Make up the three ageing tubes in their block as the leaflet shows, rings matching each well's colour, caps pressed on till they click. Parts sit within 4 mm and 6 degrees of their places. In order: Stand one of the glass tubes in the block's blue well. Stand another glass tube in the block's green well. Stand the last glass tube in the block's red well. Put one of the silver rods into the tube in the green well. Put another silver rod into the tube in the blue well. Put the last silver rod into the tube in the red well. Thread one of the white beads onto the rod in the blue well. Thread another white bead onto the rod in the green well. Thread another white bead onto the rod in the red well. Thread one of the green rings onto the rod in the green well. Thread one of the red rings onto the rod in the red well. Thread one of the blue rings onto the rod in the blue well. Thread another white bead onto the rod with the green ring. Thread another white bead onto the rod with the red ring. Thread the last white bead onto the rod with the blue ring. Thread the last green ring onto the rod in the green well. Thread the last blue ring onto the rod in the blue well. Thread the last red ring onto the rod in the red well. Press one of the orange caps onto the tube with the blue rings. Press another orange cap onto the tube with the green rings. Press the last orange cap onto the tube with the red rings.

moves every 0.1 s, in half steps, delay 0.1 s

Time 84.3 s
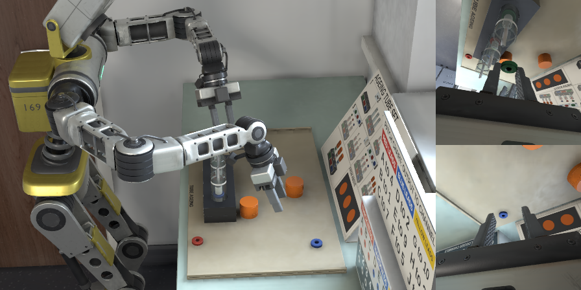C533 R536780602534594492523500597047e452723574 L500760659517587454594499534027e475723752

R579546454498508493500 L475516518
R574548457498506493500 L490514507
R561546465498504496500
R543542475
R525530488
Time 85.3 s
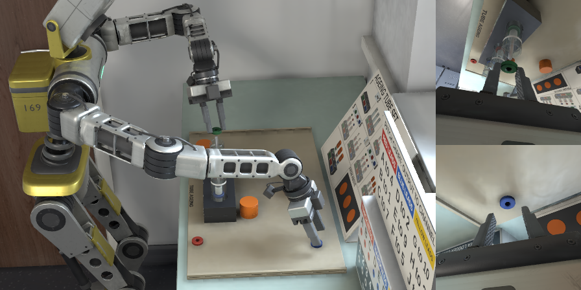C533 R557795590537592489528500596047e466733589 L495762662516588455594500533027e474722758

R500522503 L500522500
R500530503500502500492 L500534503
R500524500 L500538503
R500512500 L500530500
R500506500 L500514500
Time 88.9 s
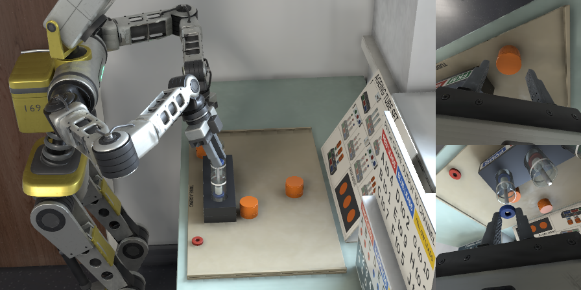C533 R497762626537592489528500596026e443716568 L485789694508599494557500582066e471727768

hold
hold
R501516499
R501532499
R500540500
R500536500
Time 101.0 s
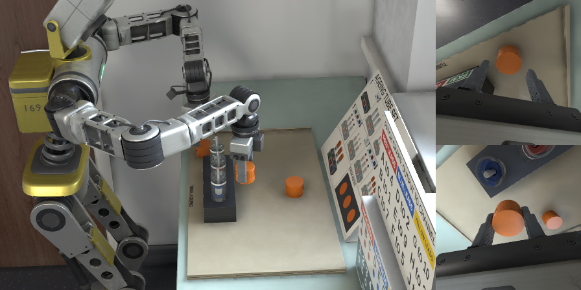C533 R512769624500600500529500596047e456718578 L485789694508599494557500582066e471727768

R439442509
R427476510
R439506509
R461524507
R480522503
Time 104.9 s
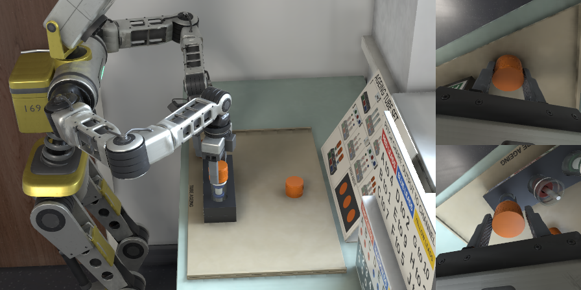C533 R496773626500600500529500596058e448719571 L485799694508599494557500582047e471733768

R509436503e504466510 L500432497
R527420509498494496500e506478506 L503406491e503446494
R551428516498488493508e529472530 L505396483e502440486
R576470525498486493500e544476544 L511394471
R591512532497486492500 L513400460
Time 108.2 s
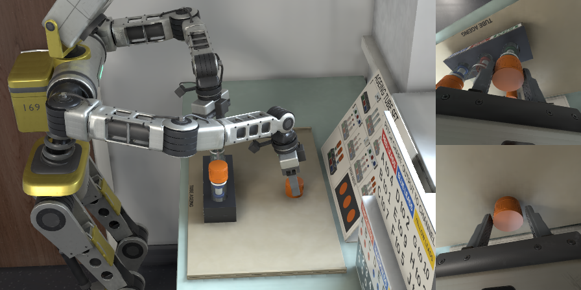C533 R547798645520598500498500600059e475732608 L494770663509599491557502582047e475717738

hold
R501500499
R503502500501500501475
R503502500
hold
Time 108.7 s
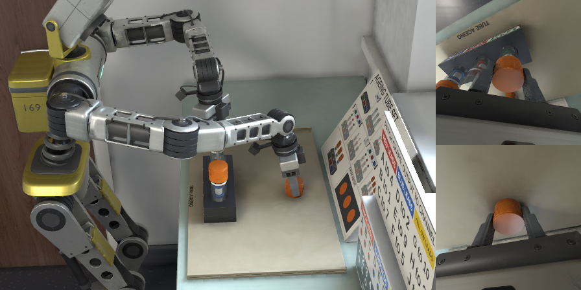C533 R547799644520598501498500600047e475733608 L494772663509599494557500582047e475718737

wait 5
R503504500
hold
hold
L500514503
L500506503501500501511
L501504501
hold
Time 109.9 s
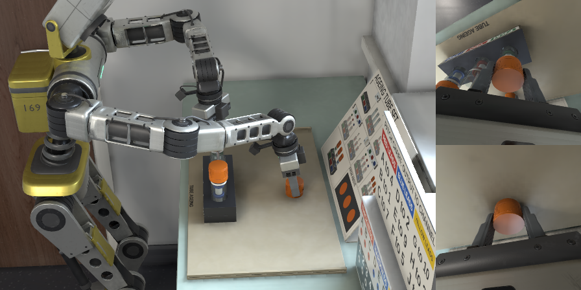C533 R547799644520598501498500600047e475733608 L494773664508599494557500582059e475718737

hold
R500498500 L500494500
R490474499 L499464504
R476442499 L495430509
R455422501 L482412524
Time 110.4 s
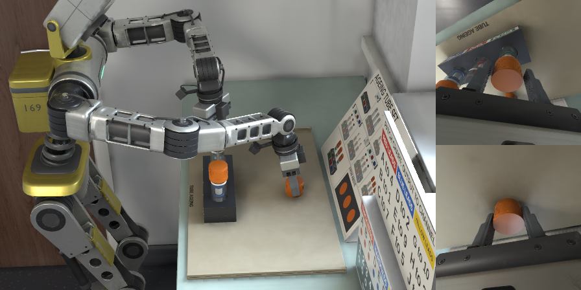C533 R547797644520598501498500600047e475731607 L494770664508600494557500582058e475717738

R436420503e476448447 L468418542e490452543
R426424502 L455452562
R419428501499500501500 L445488575
R417432501 L451508569
R414436501 L463512550
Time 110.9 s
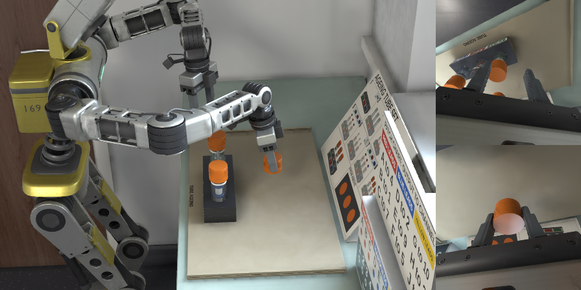C533 R530776645521598501498500600047e468719593 L485754677509599494557500582058e473709751

R412438499 L481508526
R411442501 L495504509
R411452501 L499502501
R417466501
R435492502e478490479
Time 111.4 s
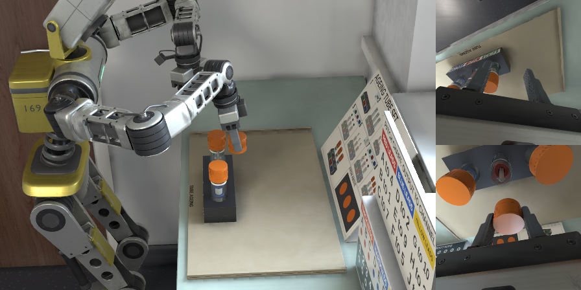C533 R507760645521598500498500600047e459712582 L480756684508599494557500582058e472710758

R458516501e487496488
R480518500e496504493
R494508500e498504496
hold
hold
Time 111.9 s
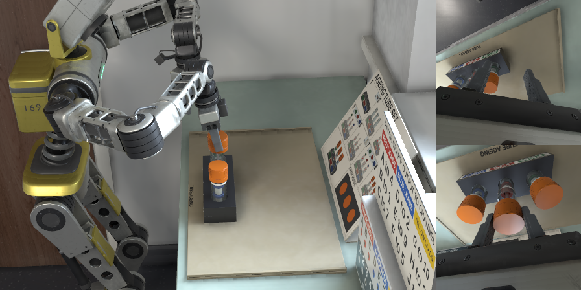C533 R497761645520598500498500600047e455711579 L480756684508600494557500582058e472709758

hold
hold
hold
R499498501
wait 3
R497528500
R496554499
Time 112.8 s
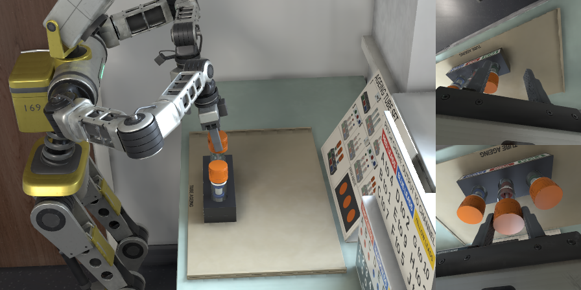C533 R496761645520598500498500600047e455711579 L480756684508599494557500582058e472710758

R497556500
R500540500
R500532500501500501500
R499530499500500503500
R499532499
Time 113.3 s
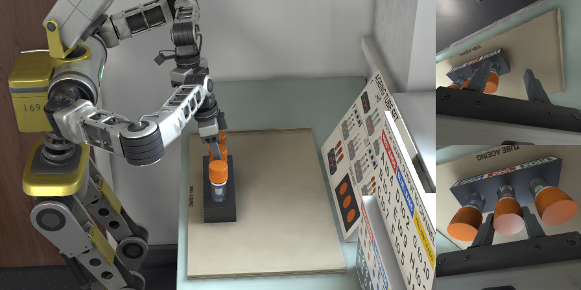C533 R496771645521598501498500600047e456716579 L480756684508599494557500582058e472709758

hold
hold
hold
R499518499
R499508499500500503511
R500504500
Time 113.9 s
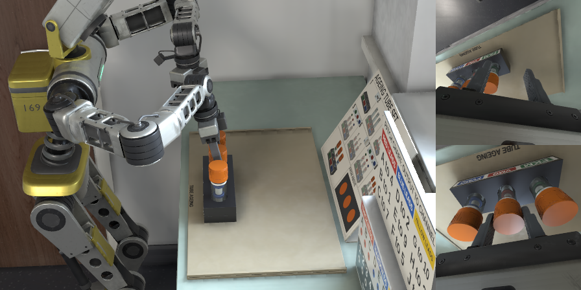C533 R496771645520598500498500600047e456716579 L480756684508599494557500582058e472710758

R500502500
hold
R500494500
R500470497
R500440494
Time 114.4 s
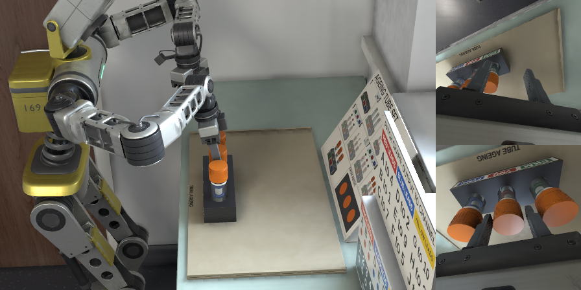C533 R496771645519598500498500600058e456716579 L480756684508599494557500582058e472710758

R501418487e484464493
R502412477e479462491
R503416459
R501426441500500500500
R501446429
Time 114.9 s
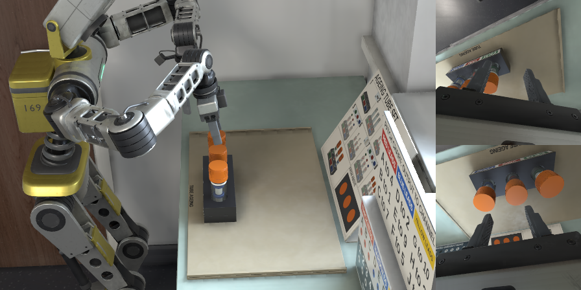C533 R496749638520598500498500600058e452708576 L480756684508599494557500582058e472710758

R501468426
R501494441
R502512458
R502514480
R500506494
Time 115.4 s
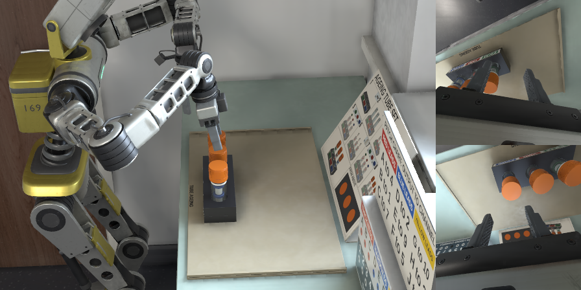C533 R496745623520598501498500600058e442711569 L480756684508599494557500582058e472710758

R500502500
hold
hold
hold
hold
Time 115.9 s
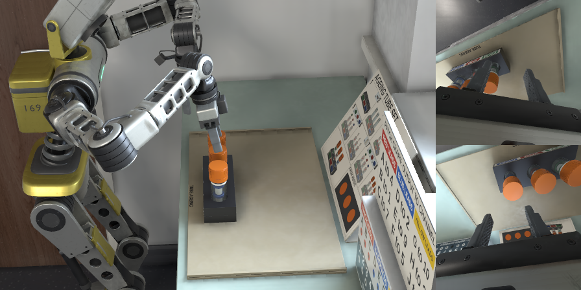C533 R496746622520598500498500600058e442711568 L480756684508599494557500582058e472710758

hold
hold
hold
hold
hold
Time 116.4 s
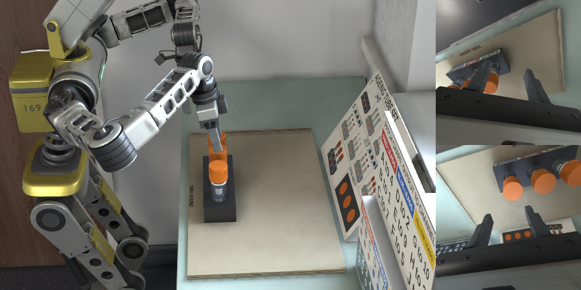C533 R496746622520598500498500600058e442711568 L480756684508599494557500582058e472710758

done
